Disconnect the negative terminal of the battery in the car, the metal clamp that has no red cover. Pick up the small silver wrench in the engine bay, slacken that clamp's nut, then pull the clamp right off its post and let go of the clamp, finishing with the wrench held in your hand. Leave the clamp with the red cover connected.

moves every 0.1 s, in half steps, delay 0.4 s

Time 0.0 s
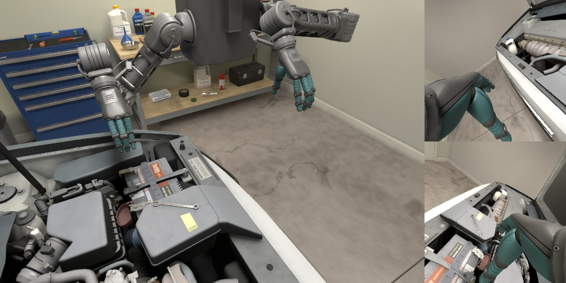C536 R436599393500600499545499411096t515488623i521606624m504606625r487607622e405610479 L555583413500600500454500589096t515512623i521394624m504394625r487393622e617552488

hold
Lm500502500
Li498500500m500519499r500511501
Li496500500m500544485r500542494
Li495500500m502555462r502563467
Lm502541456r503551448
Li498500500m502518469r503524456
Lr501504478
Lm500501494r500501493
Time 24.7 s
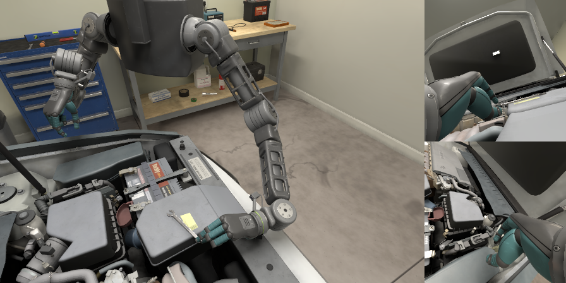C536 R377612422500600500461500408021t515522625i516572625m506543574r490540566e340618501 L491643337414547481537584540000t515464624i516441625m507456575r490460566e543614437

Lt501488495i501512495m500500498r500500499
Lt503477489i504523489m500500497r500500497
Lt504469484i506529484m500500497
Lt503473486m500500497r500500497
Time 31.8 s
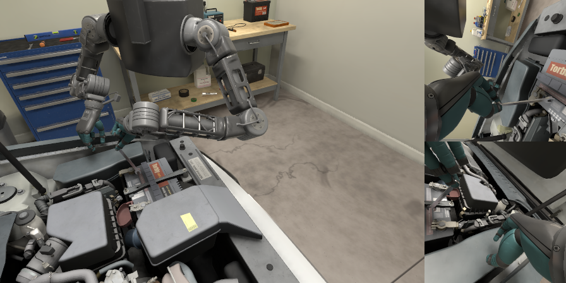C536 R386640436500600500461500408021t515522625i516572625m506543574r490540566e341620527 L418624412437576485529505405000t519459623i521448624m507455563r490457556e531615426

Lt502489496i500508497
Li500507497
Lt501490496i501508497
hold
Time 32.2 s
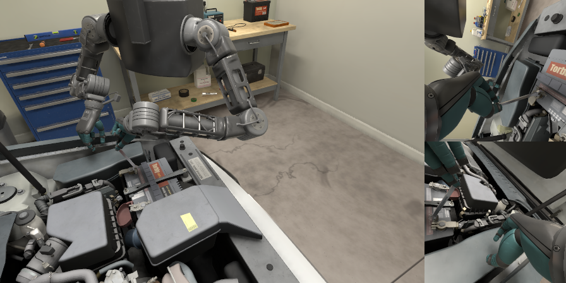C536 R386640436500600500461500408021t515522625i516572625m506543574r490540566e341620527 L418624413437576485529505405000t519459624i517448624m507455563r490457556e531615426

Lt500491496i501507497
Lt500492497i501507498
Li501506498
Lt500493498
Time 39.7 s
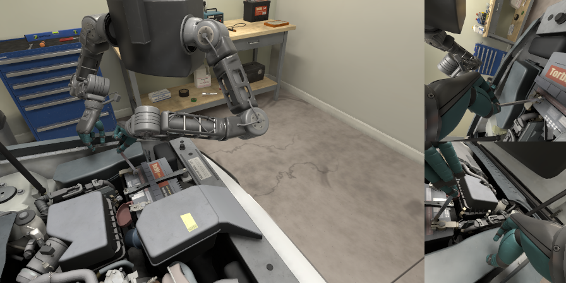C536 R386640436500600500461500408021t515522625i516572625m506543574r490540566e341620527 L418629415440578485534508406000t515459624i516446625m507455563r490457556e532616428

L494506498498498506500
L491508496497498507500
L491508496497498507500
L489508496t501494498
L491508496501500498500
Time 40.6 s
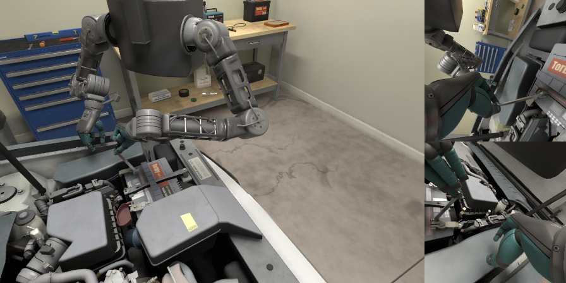C536 R386640436500600500461500408021t515522625i516572625m506543574r490540566e341620527 L415630414436575482535508407000t515459624i516446625m507455563r490457556e531617430

L494506498t501490496i501509496m500500501
L494508498t503480491i504519491m500500502r500501501
L493508497t504469483i506529483
L492508499m499500500
L492508499t505470484m500500499r500499499
hold
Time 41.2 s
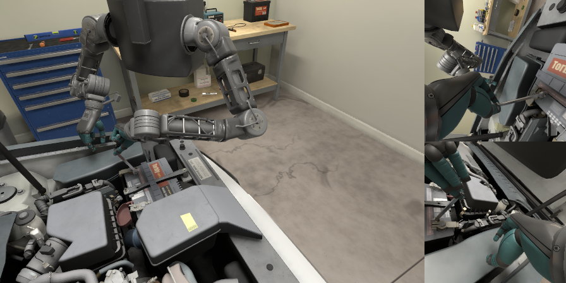C536 R386640436500600500461500408021t515522625i516572625m506543574r490540566e341620527 L415630413437575483535508406000t515458623i517447624m507455563r490457556e531617429

L493508497
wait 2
L489510496
L483514495
L479516494499500497500
L475520492
L471524491
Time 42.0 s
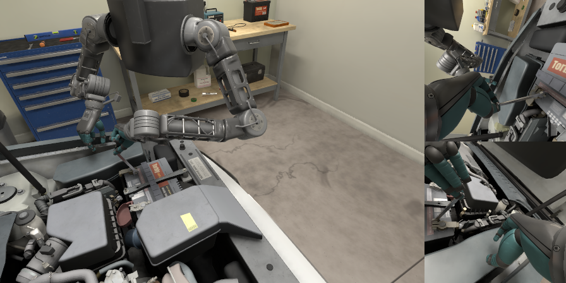C536 R386640436500600500461500408021t515522625i516572625m506543574r490540566e341620527 L415630413437575483535508407000t515457623i517448623m507455563r490457556e530617429

L470526490501498498500
L466528488500498494500
L463530485502500490500
L461532484503500488500
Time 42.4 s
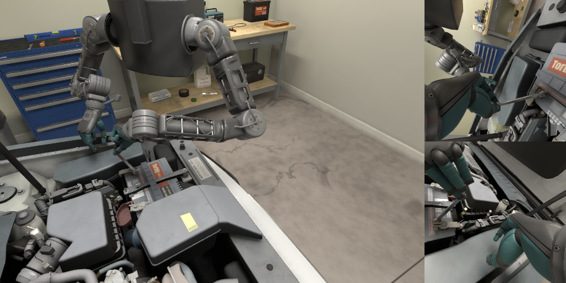C536 R387640436500600500461500408021t515522625i516572625m506543574r490540566e341620527 L414630413437576483534507406000t515457623i517449623m507455563r490457556e529617429

L461532484503500486500
L460534486502500484500
L459536484503500482500
L459538484504500480500
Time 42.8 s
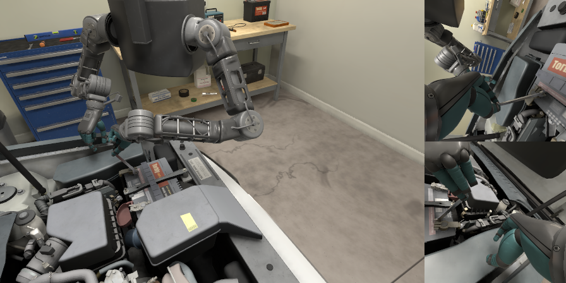C536 R387640436500600500461500408021t515522625i516572625m506543574r490540566e341620527 L413631412442580485534507406000t515457623i517449623m507455563r490457556e525617426

L459540484503500475500
L462540482503500475500
L464542483503500475500
L467542485505500476500
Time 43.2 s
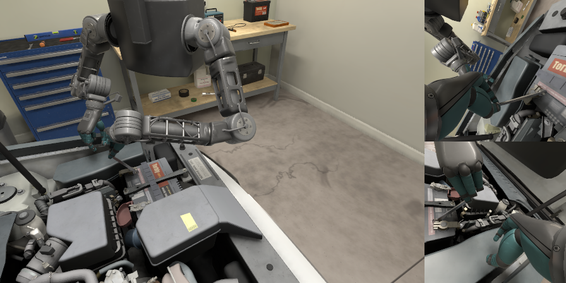C536 R387640436500600500461500408021t515522625i516572625m506543574r490540566e341620527 L409633411452587488534506406000t516457623i517449623m507455563r490457556e517616421

L469544485506500474500
L472544484503500475500
L474544485503500475500
L476544486505500476500
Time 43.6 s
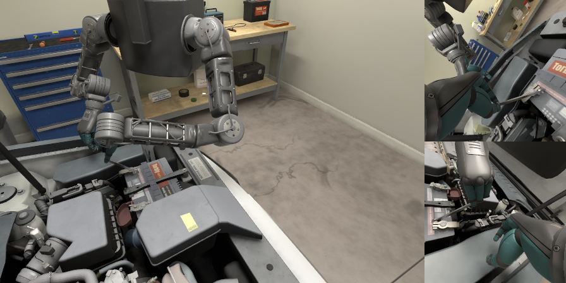C536 R387640436500600500461500408021t515522625i516572625m506543574r490540566e341620527 L405636410467594493534504406000t516457623i517449623m507455563r490457556e506614416

L479544487505500476500
L483542489504500480500
L487538490502498484500
hold
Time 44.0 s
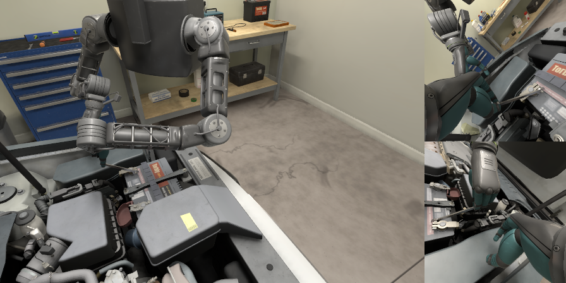C536 R386640436500600500461500408021t515522625i516572625m506543574r490540566e341620527 L402640408483599498534503406000t516457623i517448623m507455563r490457556e496611413

hold
hold
L500518496497500501500t503472485i505526486m500500499
L504512495497500503500t502475487i504523488
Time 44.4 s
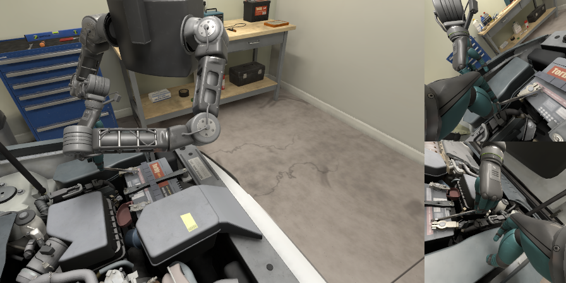C536 R386640436500600500461500408021t515522625i516572625m506543574r490540566e341620527 L400643407494600501534503406000t516457623i517448623m507455563r490457556e490609412

L508504497495500507500t502477488i504521489
L512494498496500509500t502479490i503520490
L513490501496500509500t502480491i503519491
L511490500497500507500t502480491
L508496501t501480491i502518492
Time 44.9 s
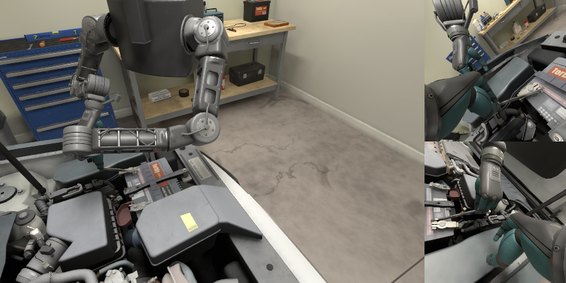C536 R386640436500600500461500408021t515522625i516572625m506543574r490540566e341620527 L400643407493600500534503406000t516457623i517448623m507455563r490457556e490609412

Lt501481491i502517492
L504502501
hold
Lt501483493i502514494
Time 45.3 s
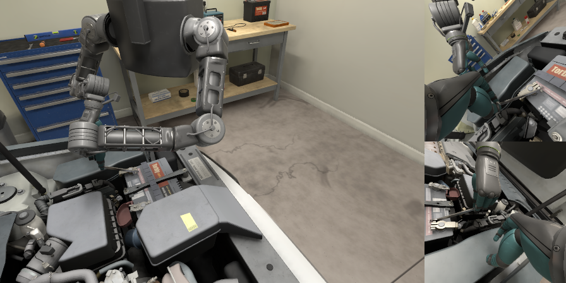C536 R386639436500600500461500408021t515522625i516572625m506543574r490540566e341620527 L401641407487599497535502406000t517458623i518448623m507455562r490457556e495610412

L500498500t500486494i501511495
L499494497t499488495i500509496
L496484494499500502500t496489496i497507497
L490472492497500507500t501491497i499507498
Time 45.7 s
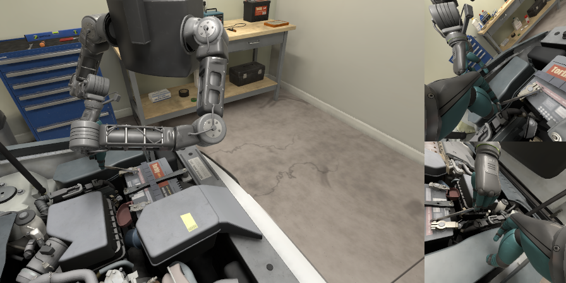C536 R386639436500600500461500408021t515522625i516572625m506543574r490540566e341620527 L402641407486599497535502406000t517458623i518449623m507455562r490457556e495610412

L502460494494500519500t503492497i500506498
L523454501490500530500i501506498
L542458508488500536500t504492498i501505498
L547464512489500539500t503493498
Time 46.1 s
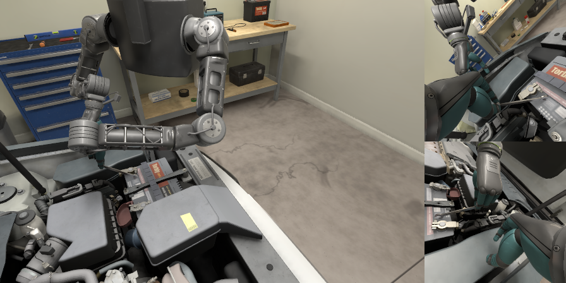C536 R386640436500600500461500408021t515522625i516572625m506543574r490540566e341620527 L401639407486599497535502406000t515458623i518448624m507455562r490457556e494610412

L547472517489500539500i501504498
L549476518489500539500
L551480518489500539500e592518556
L551482518489502539500
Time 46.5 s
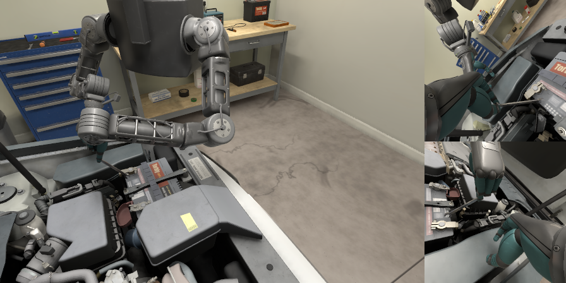C536 R386640436500600500461500408021t515522625i516572625m506543574r490540566e341620527 L405629407465593490534502406000t515459624i517448624m507455562r490457556e508612415

R500500500 L551488518489500539500
L551498518487500538500
L553506519487500538500
L553510519489500539500
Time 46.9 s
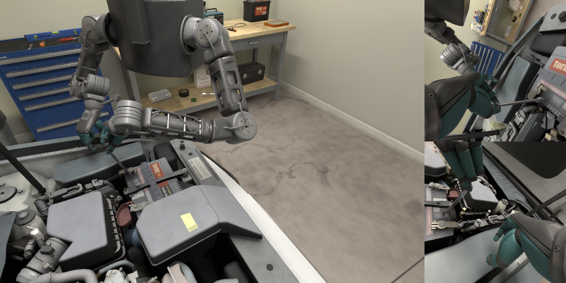C536 R386640436500600500461500408021t515522625i516572625m506543574r490540566e341620527 L413624410444581483533503406000t515459624i517447624m507455562r490457556e523615422

L551510518489500539500
L547510517488500536500
L536508512491500527500
L523506507495500517500
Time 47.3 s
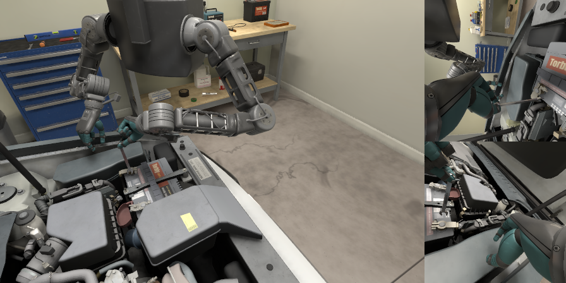C536 R386640436500600500461500408021t515522625i516572625m506543574r490540566e341620527 L424623414423559476532504405000t515459624i517447624m507455562r490457556e545615442

L508502501496500509500
hold
L500500500
hold
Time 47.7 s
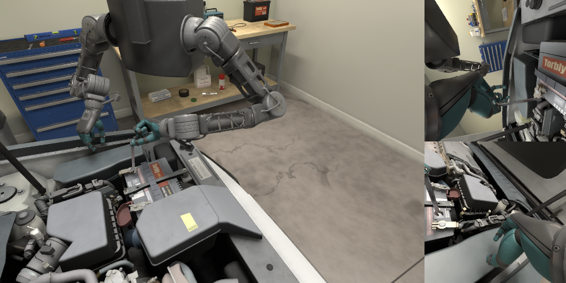C536 R386640436500600500461500408021t515522625i516572625m506543574r490540566e341620527 L432623417412539473531504405000t516459624i517447624m507455562r490457556e554613456

hold
hold
hold
hold
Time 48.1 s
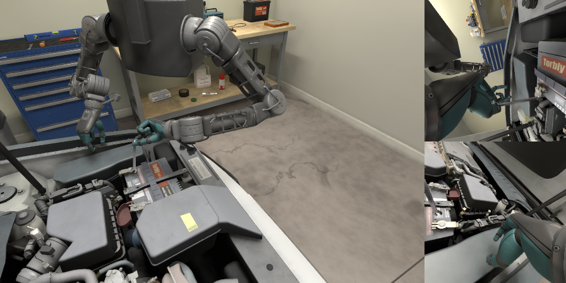C536 R386640436500600500461500408021t515522625i516572625m506543574r490540566e341620527 L433623417411536472531504405000t516459624i517447624m507455562r490457556e554613457

L497500503505498493500
L492498503508496486500
L490496504509496482500
L490496504509496484500
L494498504
L499498502503498497500
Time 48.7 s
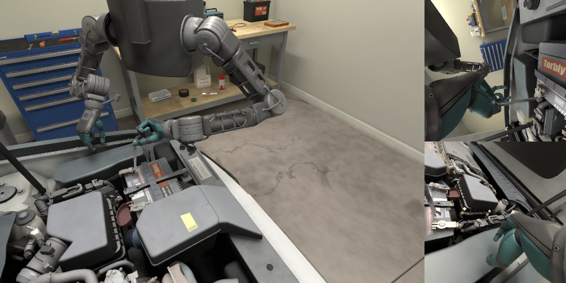C536 R386640436500600500461500408021t515522625i516572625m506543574r490540566e341620527 L432624418413541472532505405000t516459624i517447624m507455562r490457556e554612455

hold
L500500500
hold
hold
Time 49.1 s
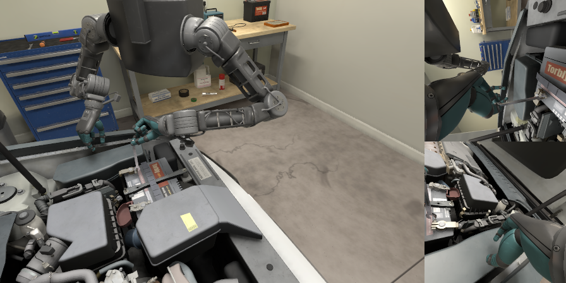C536 R386640436500600500461500408021t515522625i516572625m506543574r490540566e341620527 L431623418417548473535507406000t516459624i517447624m507455562r490457556e553612452

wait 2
L499500502
L496502505
L493504506
L492504503
L495506502
